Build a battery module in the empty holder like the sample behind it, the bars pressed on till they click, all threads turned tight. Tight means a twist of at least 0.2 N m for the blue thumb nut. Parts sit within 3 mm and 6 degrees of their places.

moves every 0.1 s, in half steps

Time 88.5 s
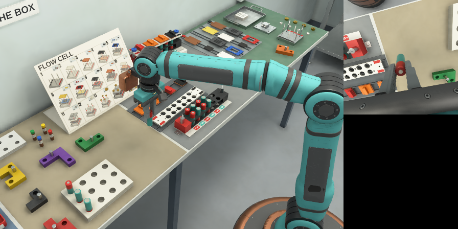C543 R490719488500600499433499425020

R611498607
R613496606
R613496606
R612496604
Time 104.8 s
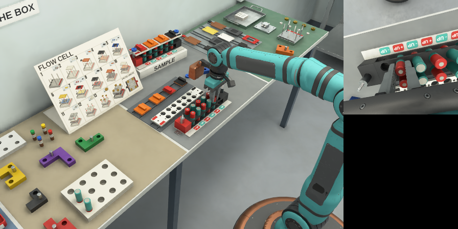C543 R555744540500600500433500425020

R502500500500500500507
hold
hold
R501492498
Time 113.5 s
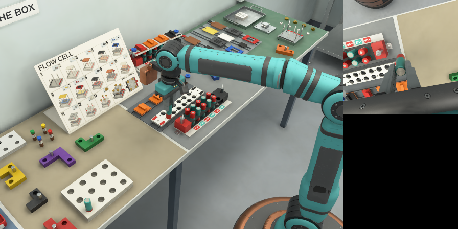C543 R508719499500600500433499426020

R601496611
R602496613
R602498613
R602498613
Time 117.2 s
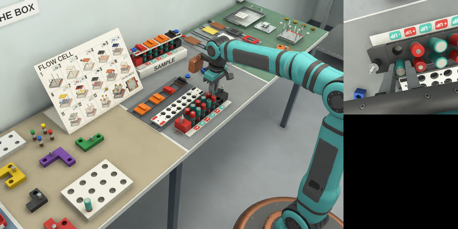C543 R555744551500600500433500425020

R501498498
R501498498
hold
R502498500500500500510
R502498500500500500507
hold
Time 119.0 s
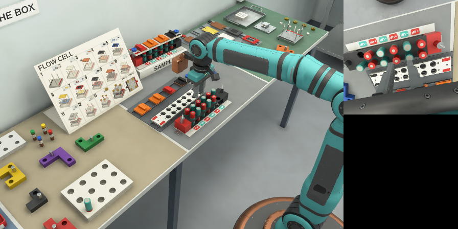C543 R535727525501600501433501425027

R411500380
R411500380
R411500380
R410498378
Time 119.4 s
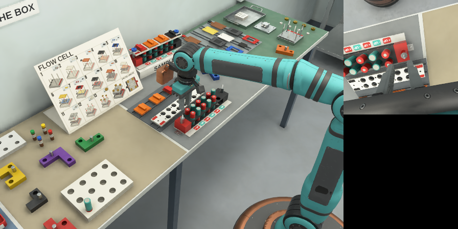C543 R522727508501600501433501425027

R410498378
R408498378
R409498380
R409500380
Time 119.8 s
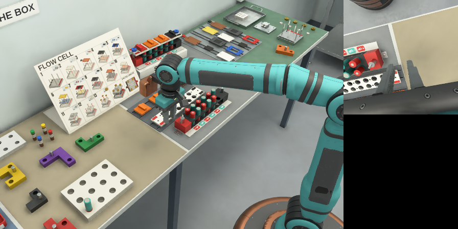C543 R505727487501600501433501425027

R411498380
R411498380
R411500380
R410500378
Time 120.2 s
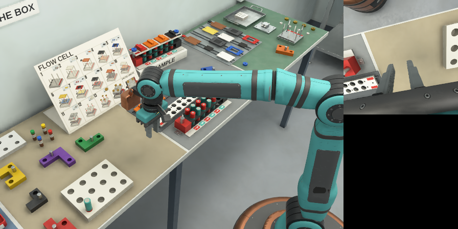C543 R490727467501600501433501425027

R410500378
R410498378
R411498380
R411498380
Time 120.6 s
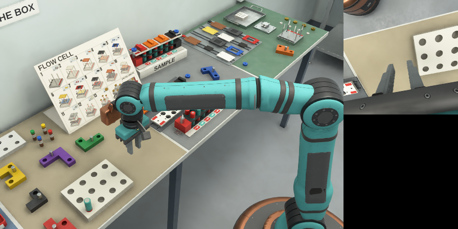C543 R475727448500600501433501425027

R411498380
R411498380
R411498380
R411502380
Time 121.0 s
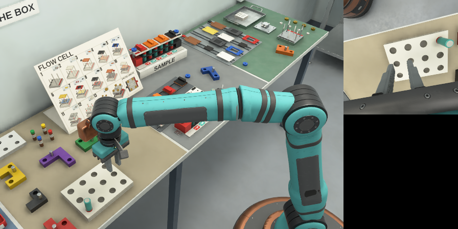C543 R459727429500600501433501425027

R411506382
R420516392
R434528409
R455532435
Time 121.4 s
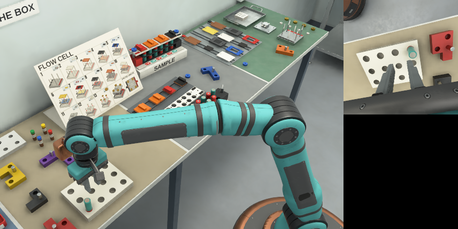C543 R445729411501600501433501425027

R474528463
R489518482
hold
hold
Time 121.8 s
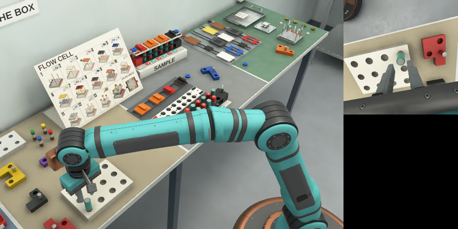C543 R442734406500600500433500425027

hold
hold
hold
R504496501
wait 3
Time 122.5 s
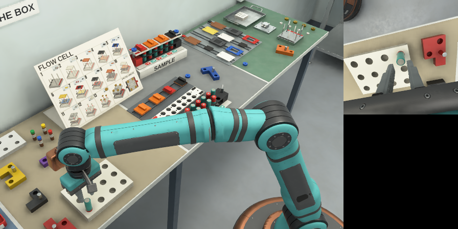C543 R442734406500600500433500425027

hold
R502520500
R502542500
R502556500
R502554500
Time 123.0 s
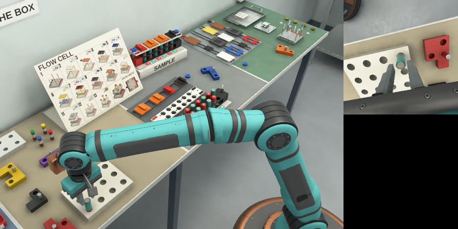C543 R442739406500600500433500425027

R504534499
R504518499
hold
hold
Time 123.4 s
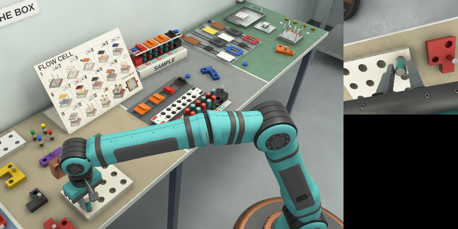C543 R442744406500600500433500425027

hold
R502496500500500500486
hold
hold
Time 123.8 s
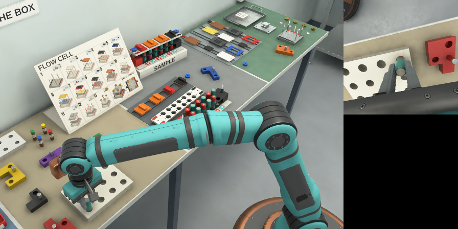C543 R442744406500600500433500425020

hold
R502492500500500500492
R502472500
R504444501
R511408510
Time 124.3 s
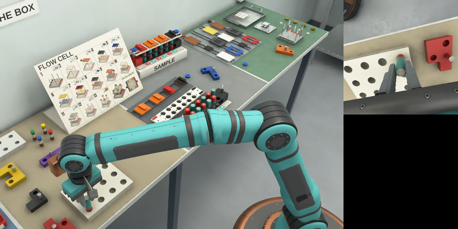C543 R442739407500600500433500425020

R522386523
R543386549
R563402571
R581432593
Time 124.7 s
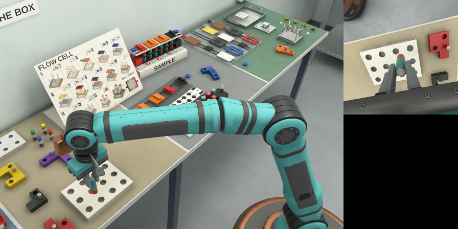C543 R449722415500600500433500425020

R592456605
R597478610
R598490612
R598496614
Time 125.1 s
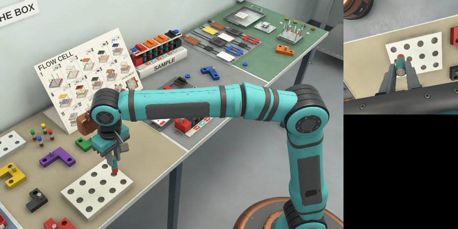C543 R464719432500600500433500425020

R598496614
R600496613
R600496613
R600496613
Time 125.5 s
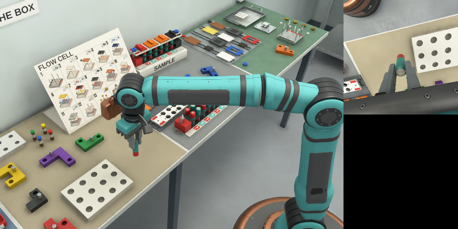C543 R480719451500600499433500425020

R598496614
R598496614
R598498614
R598496614
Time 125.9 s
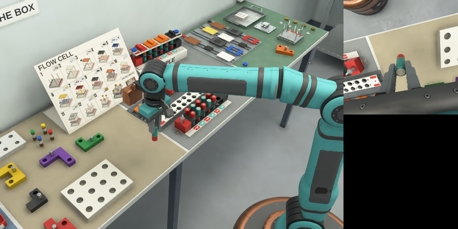C543 R494719467500600499433500426020

R598496614
R598496614
R598496614
R598498614
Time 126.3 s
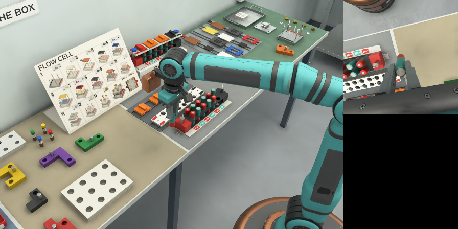C543 R511719488500600499433500425020

R598498614
R598498614
R599496616
R600496615
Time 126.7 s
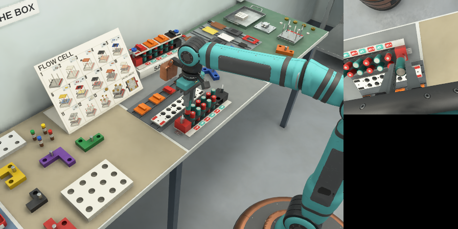C543 R527719506500600499433500425020

R599496616
R598496614
R598498614
R598500614
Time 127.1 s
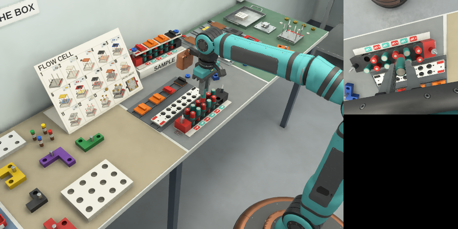C543 R541719522500600499433500425020

R599504616
R596518612
R587536604
R564556577
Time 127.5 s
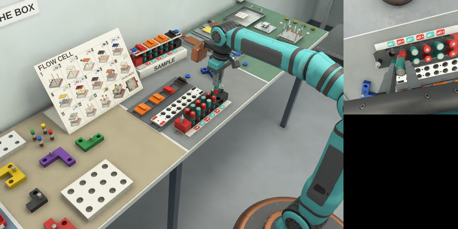C543 R558723542500600499433499425020

R538568546
R517560520
R506540507
R502520501
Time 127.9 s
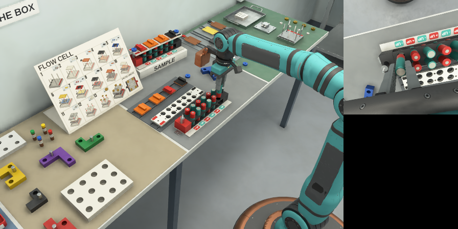C543 R561732546500600500433500425020

hold
hold
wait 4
R499498496
hold
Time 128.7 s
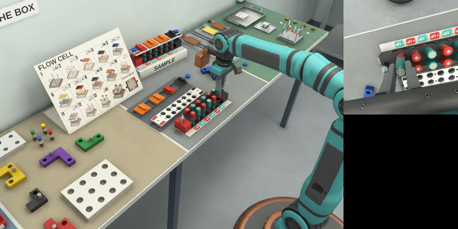C543 R561733547500600500433500425020

hold
hold
hold
R502502500
R501506498
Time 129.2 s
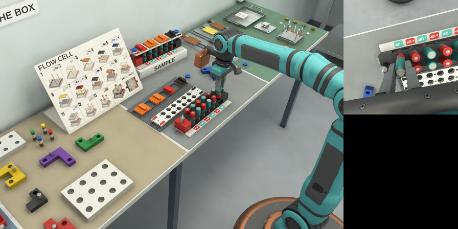C543 R561733546500600500433500425020

R501510498
R501514498
R502530500
R502544500
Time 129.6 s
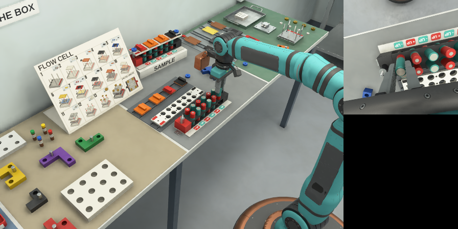C543 R561737546500600500433500425020

R502550500
R501544498
R501528498
hold
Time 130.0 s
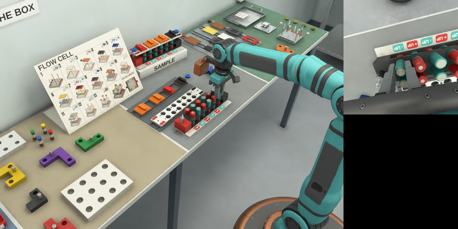C543 R561744546500600500433500425020

hold
hold
hold
R500500498500500500510
R500500498500500500507
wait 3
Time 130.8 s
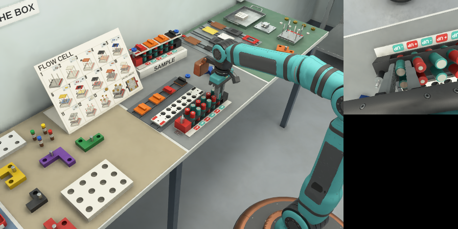C543 R561744546500600500433500425020

R502500500
R502498500
hold
R501492498
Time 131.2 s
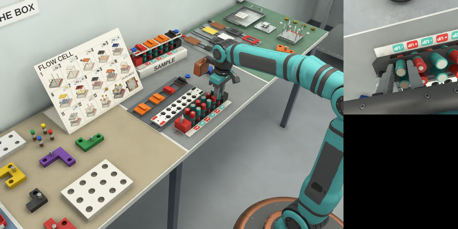C543 R561744546500600500433500425027

R501472498
R498448499
R476422496
R452410491500502502500
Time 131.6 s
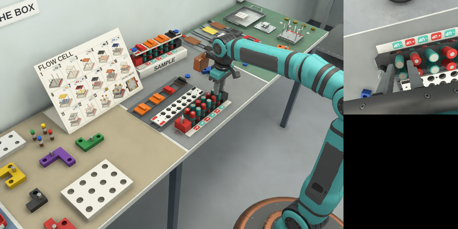C543 R559736546500600500433500425027

R439426488500512500500
R442452490500522500500
R452476491500534500500
R466486494500542500500
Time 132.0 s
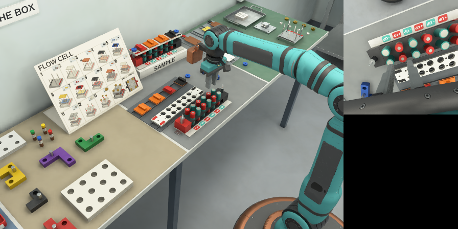C543 R550728545500600500424500435027

R473492492500548500500
R476494494500550500500
R476496494500550502500
R474496496500548502500
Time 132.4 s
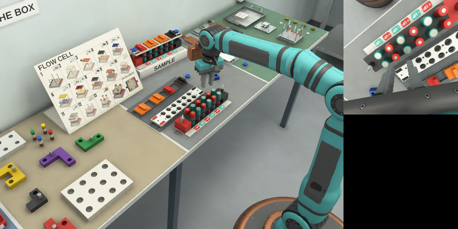C543 R546727544500600500409500458027

R474496494500548502500
R472496495500548500500
R471496493500548500500
R469496493500548500500
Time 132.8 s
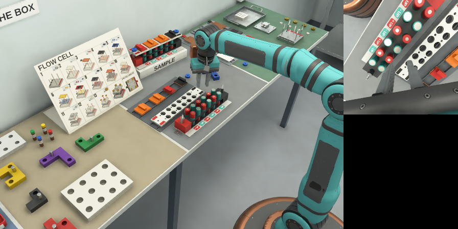C543 R541727543500600500401500484027

R468498494500548500500
R463498493500550500500
R461500493500550500500
R463500493500550500500
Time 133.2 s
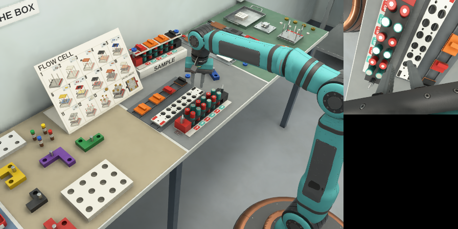C543 R535727542500600500401500512027

R465500492500548500500
R466500494500548500500
R468500494500548502500
R470502495500548502500
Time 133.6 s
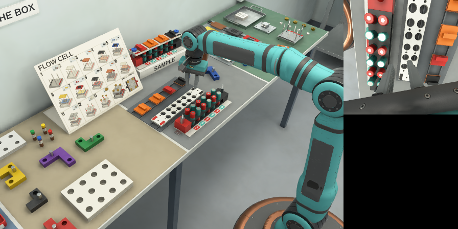C543 R529728541500600500408500539027

R472502495500548502500
R471504493500548500500
R459514492500540500500
R446528491500530500500
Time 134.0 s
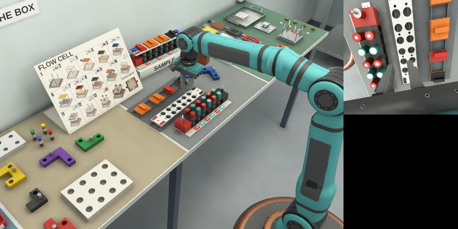C543 R523729540500600500421500561027

R451548492
R468560494498508500500
R486552495
R498536499
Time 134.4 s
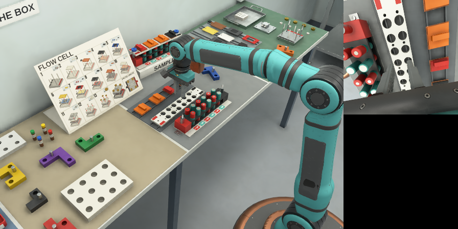C543 R518738540500600500424500565027

hold
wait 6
R504496499
hold
hold
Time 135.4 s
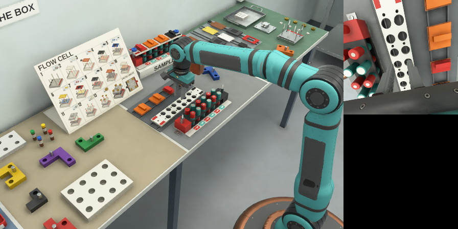C543 R518740540500600500424500565027

R502510501500500500540
R502526501500500500540
R502542501500500500537
R502548501
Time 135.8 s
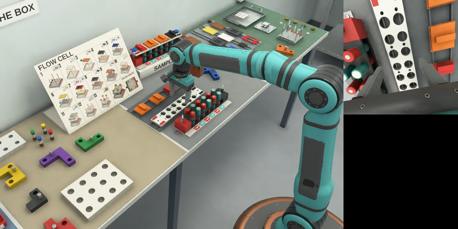C543 R518744540500600500424500565074

R502552501
R502552501
R502546501
R502538500
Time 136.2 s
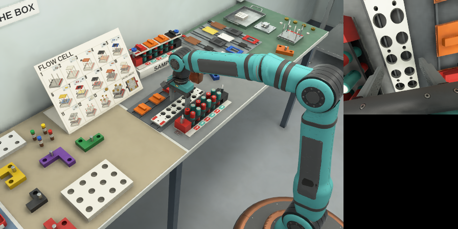C543 R518753540500600500424500565074

R502524500
hold
hold
hold
hold
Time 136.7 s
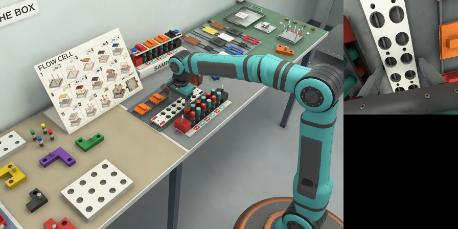C543 R518755540500600500424500565074

R502498500500498500476
hold
hold
hold
R502486500
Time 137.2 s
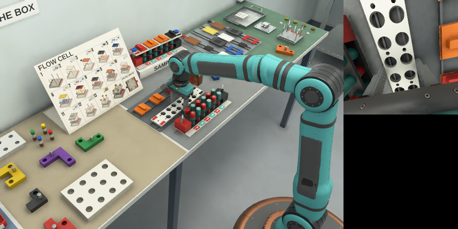C543 R518755540500600500424500564058

R502466500
R504432499
R506398499
R516374496
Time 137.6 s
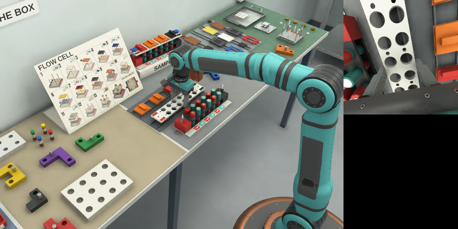C543 R518747540500600500423500564058

R529364491
R553376483500502500500
R582404474500504500500
R607446465
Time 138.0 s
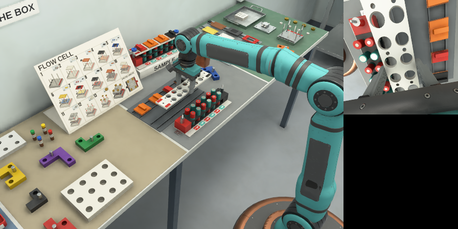C543 R525727538500600500424500565058

R620488462500504500500
R607526467500504500500
R573552478
R538558488
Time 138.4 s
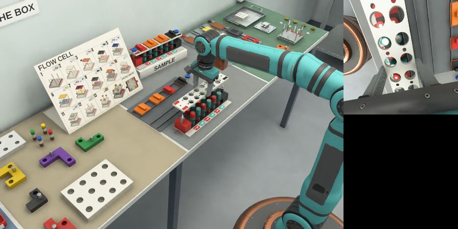C543 R542729533499600500426500567058

R515544494
R507526496
R503508497
hold
